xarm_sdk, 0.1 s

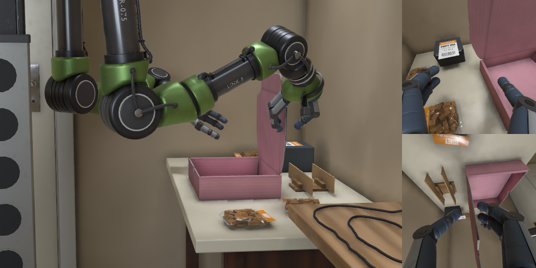R 520 -90 187, 9 64 -77, -98 21 6, 29, tips 0 -23 145, 12 23 147, -12 23 147. L 493 269 129, 78 -38 -50, -51 -85 -15, 107, tips 0 63 146, 12 -61 147, -12 -61 147. Base. Camera -194 -1339 366, 36 92 -14, 93 -37 1
right.set_servo_cartesian([519.6, -90.1, 186.5, 175.7, 39.9, -105.0])
right.set_gripper_position(197)
right.move_thumb(0.0, -23.5, 145.4)
right.move_index(11.5, 22.9, 146.6)
right.move_middle(-11.5, 22.9, 146.6)
left.set_servo_cartesian([493.4, 268.5, 128.8, -163.4, -58.7, -45.3])
left.set_gripper_position(721)
left.move_thumb(0.0, 62.7, 145.5)
left.move_index(11.5, -61.4, 146.8)
left.move_middle(-11.5, -61.4, 146.8)
base.move(0.0, 0.0, 0.0)

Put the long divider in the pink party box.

right.set_servo_cartesian([513.5, -121.2, 173.0, 175.1, 40.9, -105.9])
right.set_gripper_position(198)
right.move_thumb(0.0, -23.7, 145.4)
right.move_index(11.5, 22.5, 146.2)
right.move_middle(-11.5, 22.5, 146.2)
left.set_servo_cartesian([493.6, 268.5, 128.1, -163.3, -58.7, -45.3])
left.set_gripper_position(725)
left.move_thumb(0.0, 62.7, 145.6)
left.move_index(11.5, -61.8, 146.8)
left.move_middle(-11.5, -61.8, 146.8)
